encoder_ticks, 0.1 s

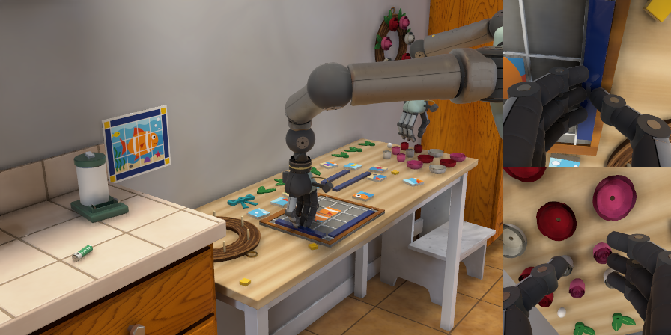R joints 100 33 -126 61 -66 22 39, 654 -361 825, 1 1 -100, 15 99 1, 39, tips 0 -29 145, 23 27 146, 0 27 146, -23 27 146. L joints 90 57 -112 94 -67 -2 46, 518 371 756, 2 0 -100, -16 99 -1, 2, tips 0 12 144, 23 -8 147, 0 -8 147, -23 -5 144. Torso joints 672. Base. Camera -526 1436 1410, 72 -62 -32, -66 -75 -3
3189,2427,617,2744,1298,2293,2488,39,0,-29,145,23,27,146,0,27,146,-23,27,146,3068,2692,778,3120,1287,2020,2576,2,0,12,144,23,-8,147,0,-8,147,-23,-5,144,672,0,0,2048

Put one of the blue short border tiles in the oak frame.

3189,2427,617,2743,1298,2293,2488,39,0,-30,145,23,28,146,0,28,146,-23,28,146,3061,2691,777,3116,1294,2017,2574,0,0,1,139,23,-1,143,0,-1,143,-23,-5,143,672,0,0,2048
